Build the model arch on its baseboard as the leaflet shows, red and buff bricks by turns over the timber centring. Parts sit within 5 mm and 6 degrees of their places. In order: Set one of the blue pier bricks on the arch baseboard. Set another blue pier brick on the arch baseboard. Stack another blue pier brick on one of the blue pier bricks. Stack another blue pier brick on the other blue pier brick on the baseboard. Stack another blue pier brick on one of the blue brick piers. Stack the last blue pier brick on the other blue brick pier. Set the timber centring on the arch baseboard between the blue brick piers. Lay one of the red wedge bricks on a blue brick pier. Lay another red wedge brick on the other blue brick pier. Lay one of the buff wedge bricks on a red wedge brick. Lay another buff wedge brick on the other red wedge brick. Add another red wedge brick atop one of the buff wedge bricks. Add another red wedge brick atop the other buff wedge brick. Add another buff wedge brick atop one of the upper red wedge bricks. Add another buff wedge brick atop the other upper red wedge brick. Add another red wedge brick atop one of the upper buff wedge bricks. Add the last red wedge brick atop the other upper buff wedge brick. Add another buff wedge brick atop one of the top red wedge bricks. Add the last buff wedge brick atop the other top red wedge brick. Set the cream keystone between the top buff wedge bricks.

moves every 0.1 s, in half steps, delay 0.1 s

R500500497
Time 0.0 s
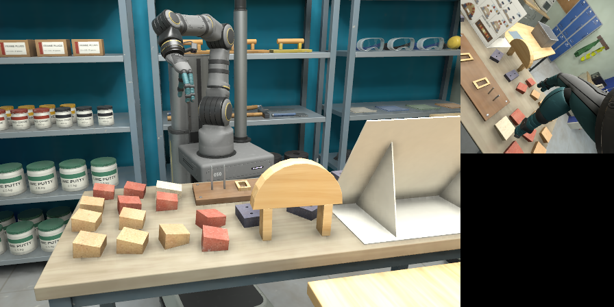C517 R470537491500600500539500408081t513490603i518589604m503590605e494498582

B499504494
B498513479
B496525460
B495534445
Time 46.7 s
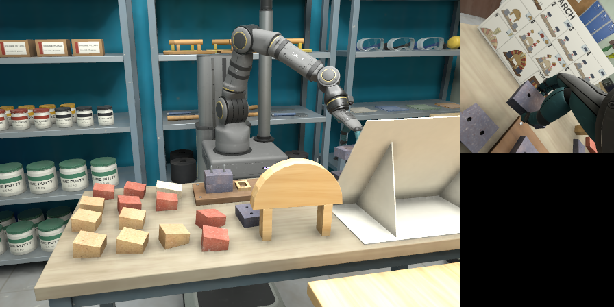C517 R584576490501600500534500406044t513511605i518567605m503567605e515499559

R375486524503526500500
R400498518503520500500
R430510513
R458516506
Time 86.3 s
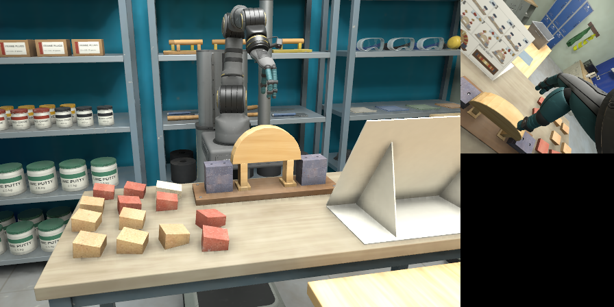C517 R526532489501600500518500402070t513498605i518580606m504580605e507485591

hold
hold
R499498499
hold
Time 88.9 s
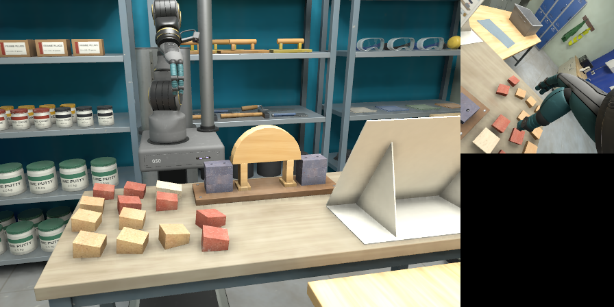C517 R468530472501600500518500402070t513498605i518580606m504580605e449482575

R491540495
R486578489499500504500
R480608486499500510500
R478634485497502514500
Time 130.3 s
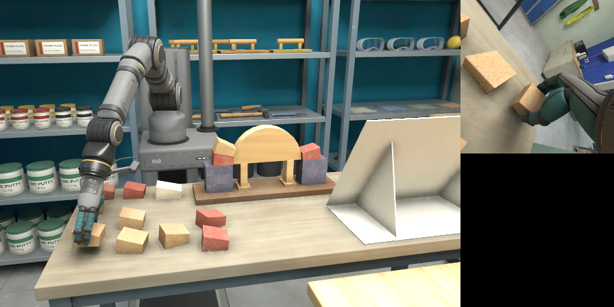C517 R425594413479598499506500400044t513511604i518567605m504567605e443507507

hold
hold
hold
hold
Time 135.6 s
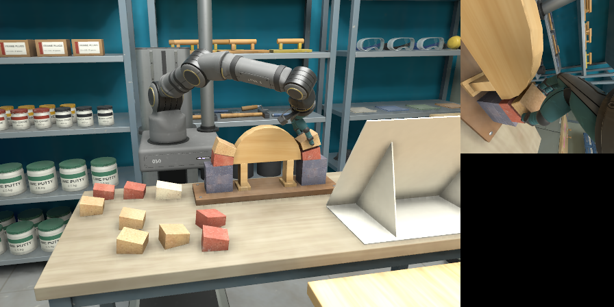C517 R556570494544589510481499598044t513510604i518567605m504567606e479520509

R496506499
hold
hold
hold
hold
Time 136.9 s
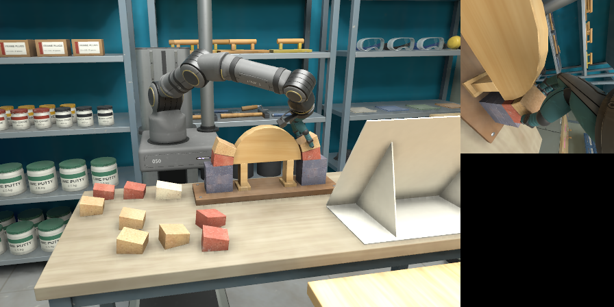C517 R556570494544589510481499598049t513508604i518570605m503570606e479520509

R496428496501502501500t500489500i500512500m500511500
R481414479500512503500t500492500i500508500
R460408461499528507500
R439422442500552514500m500501499
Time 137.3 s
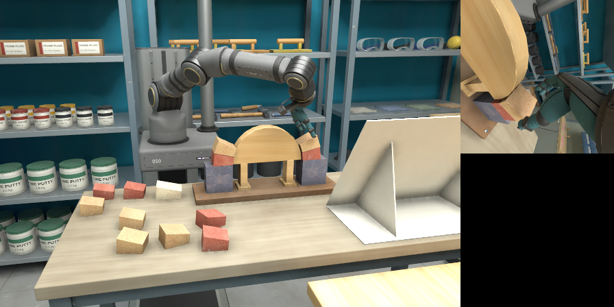C517 R555561494544589510482498598069t513498605i518580605m503580606e479518510

R426446429500574520500
R422474425503590525500t500501500
R422494422506598525500
R421508421509600525500
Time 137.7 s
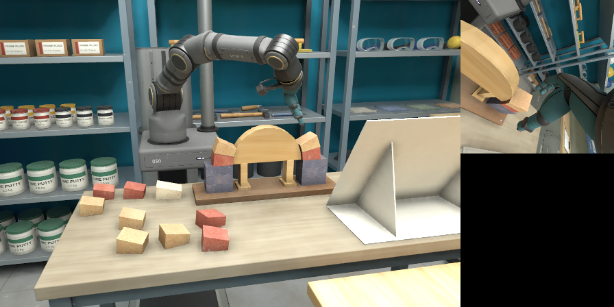C517 R545551482535594494520498598070t513498605i518581605m503581605e467506512

R422518422513600524500
R423524421515602522500
R423528421519602521500
R423532421520602517500
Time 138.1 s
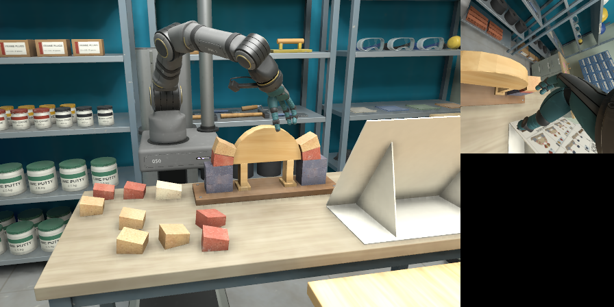C517 R533554470517598487566498575070t513498605i518581605m503581605e458500514

R423534421523602514500
R423536421524600512500
R423538421526600508500
R423540421526600505500
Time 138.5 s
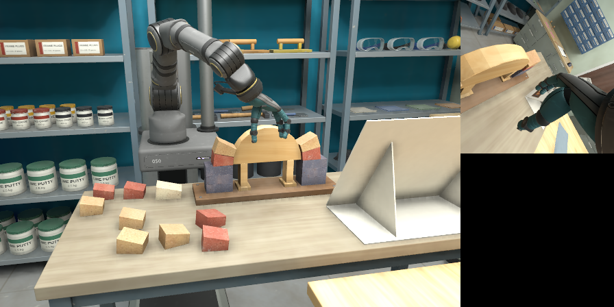C517 R521560459504600493595499531070t513498605i518581605m503581605e454498516

R423542421527602501500
R423544421527602498500
R422546422527602495500e491500497
R422546422525602491500e493502496
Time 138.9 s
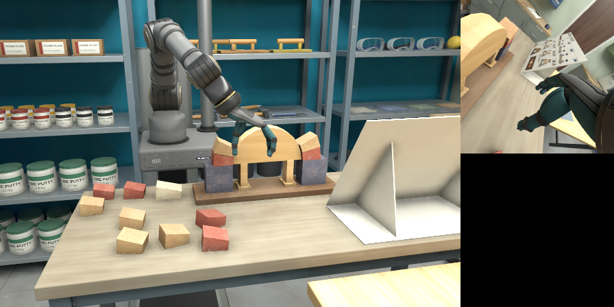C517 R510566447503600506598499479070t513498605i518581605m503581605e452498515

R421546424524602487500
R421546424521602484500
R419548425518602481500
R422550428517600480500
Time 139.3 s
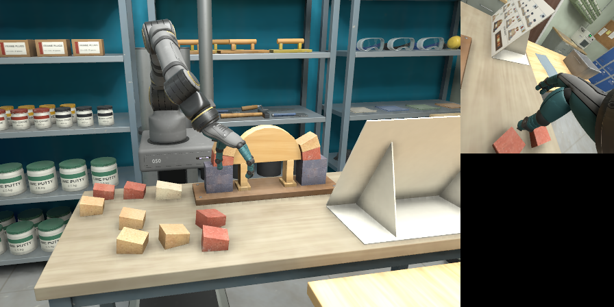C517 R500573436515598515574499432070t513498605i518581605m503581605e450499514

R424552427514600477500
R424558427511594477500
R425564425507584479500
R439564436504562484500
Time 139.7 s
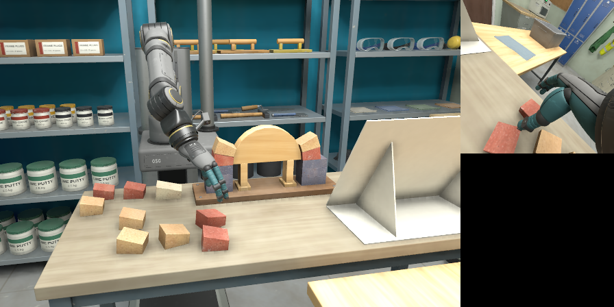C517 R489581425532594510531500405070t513498605i518581605m503581605e449501511

R458558448501540490500
R480546469
R494532483
R501518493
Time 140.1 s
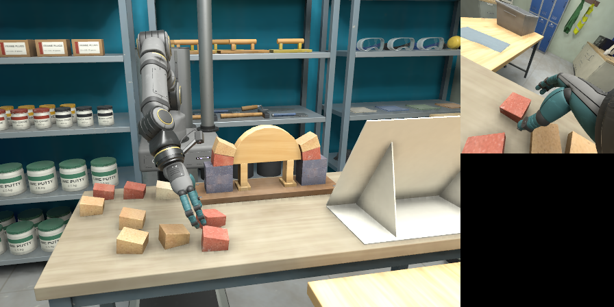C517 R483589417539592504510500400070t513498605i518581605m503581605e448506507

hold
hold
hold
hold
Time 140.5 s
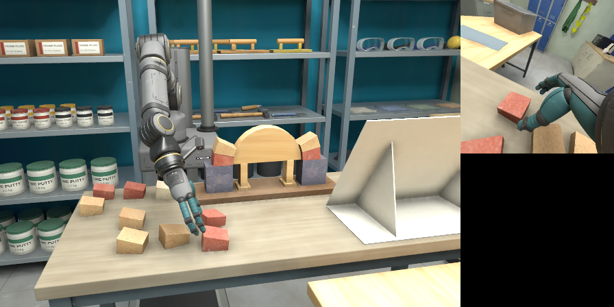C517 R483591416539592503509500400070t513498605i518581605m503581605e448507506

R507512501t500505500i500495500m500495500
R516524501
R526540502i500496500m500495500
R531548502t500504500i500496500m500495500
R531548502t500504500i500495500m500495500
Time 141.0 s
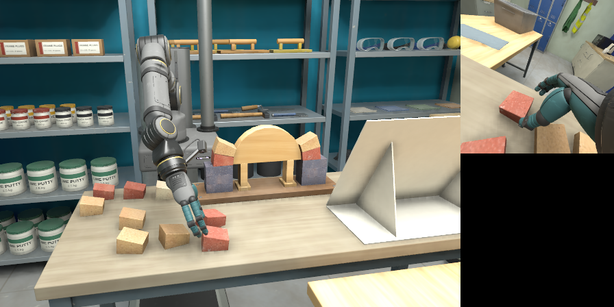C517 R485595417539592503509500400060t513503605i518576605m503575605e449510504

R526542502t500504500m500495500
R520534502t500504500i500495500m500495500
R514524503t500504500i500495500m500495500
R507514501t500504500i500495500m500495500
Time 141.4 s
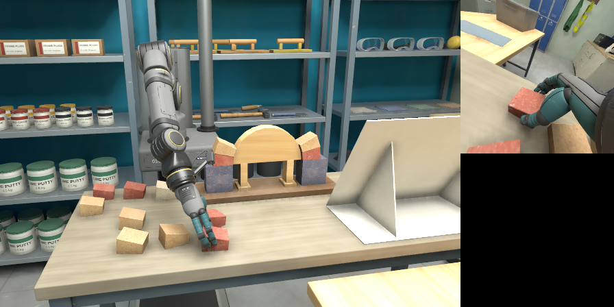C517 R489600417539592504509500400050t513507605i518571605m503570605e449513503

Rt500499500i500498500m500501500
Rt501510499i500494499m500498499
Rt501520497i499488498m500494499
R500502500t502528494i499483497m500490498
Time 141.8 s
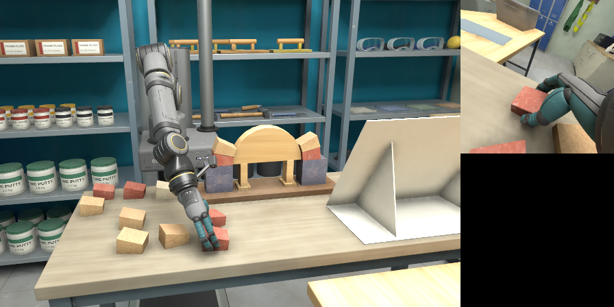C517 R490602417539592503509500400047t513509605i518568605m503569605e449514502

R500500500
R500490500t502528494i500481497m500488498
R500476500
R500454500
R500436500
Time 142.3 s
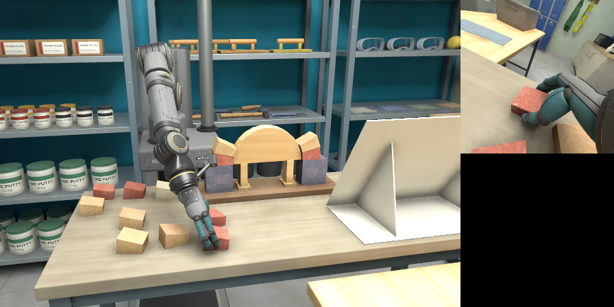C517 R490600417539592503509500400044t512510605i518567605m503567605e450512503

R499432499
R499440499
R497460500
R497476500
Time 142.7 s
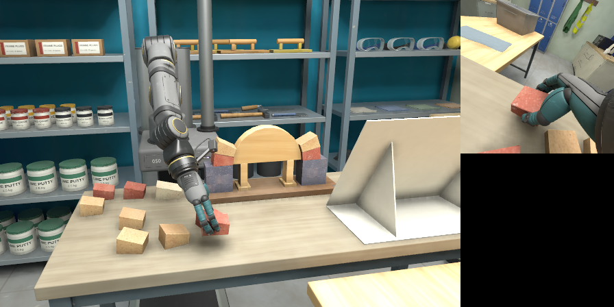C517 R490592417539592503509500400044t512510605i518566605m503567605e452509506

hold
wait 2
R500498500
R500496503
R502484513
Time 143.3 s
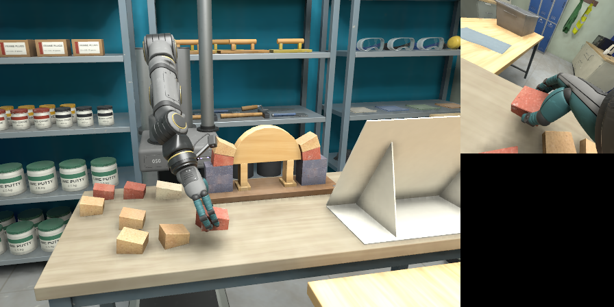C517 R490590417539592503509500400044t512510605i518566605m503567605e453507507

R503466531500500503500
R508444561497498509500
R513424590499496516500
R518414611498496523500
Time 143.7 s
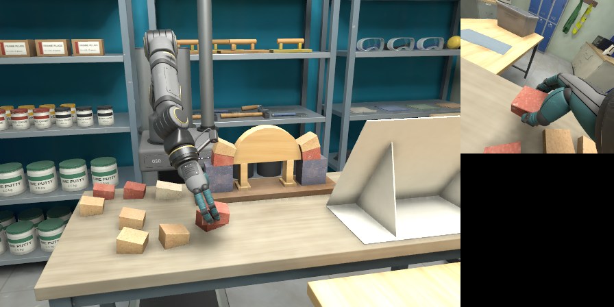C517 R491585422537593503509500400044t512510605i518566605m503567605e454500513

R519410624496496527500
R518414623496496527500
R518420617496496527500
R516428607498496526500
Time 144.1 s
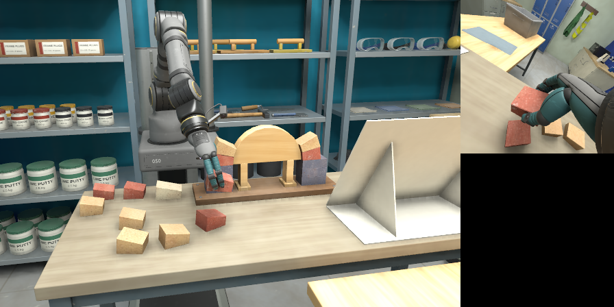C517 R493574437526596502511499401044t512510605i518566605m503567605e458490527

R515434600499496524500
R515440594498496523500
R513444593499496521500
R515448597498496523500
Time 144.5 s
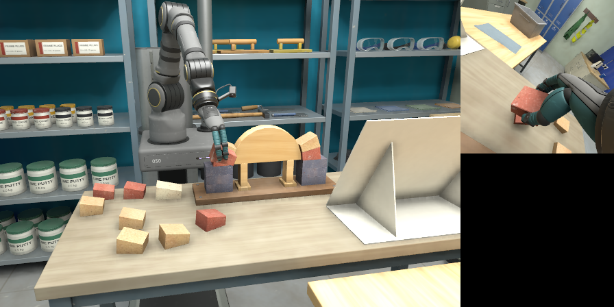C517 R495564453514599500514498401044t513510605i518566605m503567605e458483544

R516450607496496524500
R518456620495496526500
R519466627495496526500
R515484611495498520500
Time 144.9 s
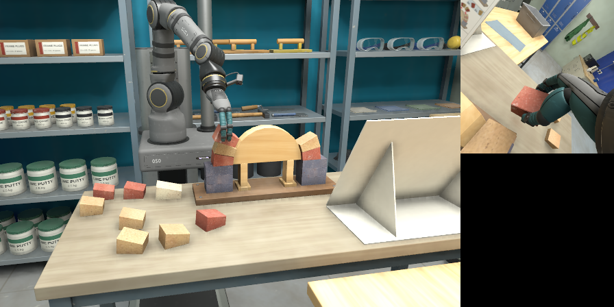C517 R498557469503600499516499401044t513510605i518566605m503567605e447481553

R512504586495500514500
R507516551497500509500
R503520525
R502514510
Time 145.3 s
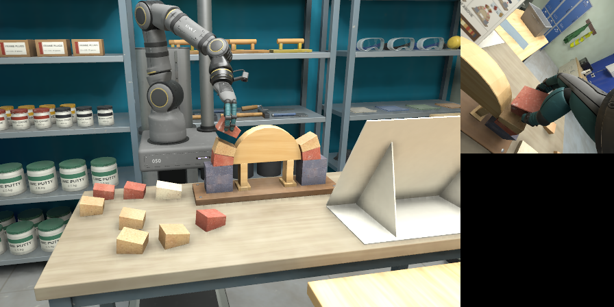C517 R499556484494600496517497402044t513510605i518566605m503567605e439481557

R500508503
hold
hold
hold
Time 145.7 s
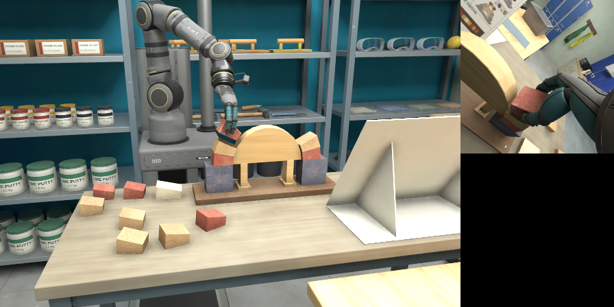C517 R500558485493600496517498402044t513510605i518566605m503567605e439481557

hold
hold
hold
R497498497
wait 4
R500510497
R501520499499500499500
R501526499
R501524499
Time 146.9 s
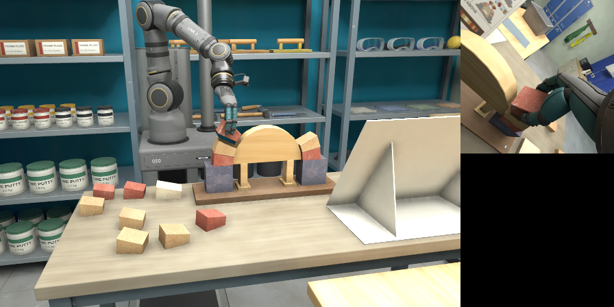C517 R500560485493600496517498402044t513510605i518566605m503567605e440481557

R499520499
R497516497
hold
hold
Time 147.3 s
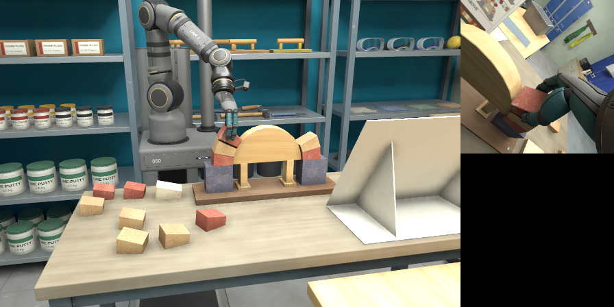C517 R500563485494600496517497402044t513510605i518566605m503567605e442481556

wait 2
R499500499t501515498i499491499m500495499
R499502499t499500500i500499500m500499500
R499500499t500499500i500501500m500501500
R497496500t500499500i500502500m500502500
R494482500t500499500i500502500m500502500
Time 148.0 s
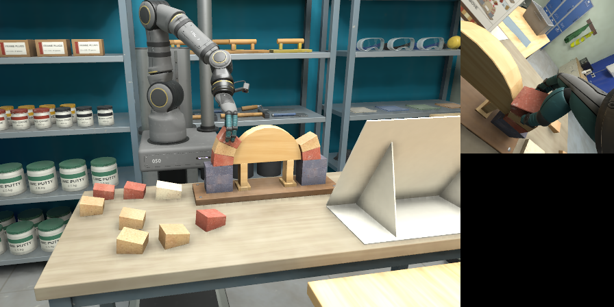C517 R500564485494600496517497402048t513508605i518568606m503568605e442481556

R490464499t500498500i500502500m500503500
R486446497t500493500i500507500m500508500e456504505
R477436498500502500500t500490500i500511500m500511500
R448444497501514501500t500492500
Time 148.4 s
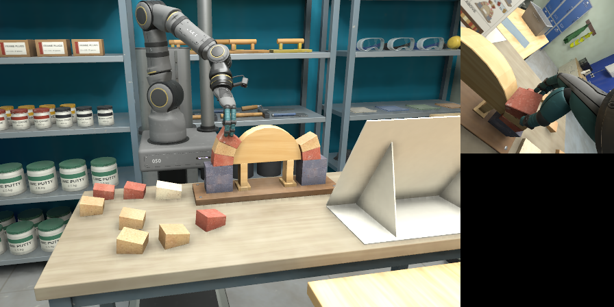C517 R498557485494600496517497402062t513501605i518576606m503576605e437481557

R415460496501532501500t500496500
R397486495500558503500
R392506496501580504500
R398520496501594504500t500501500
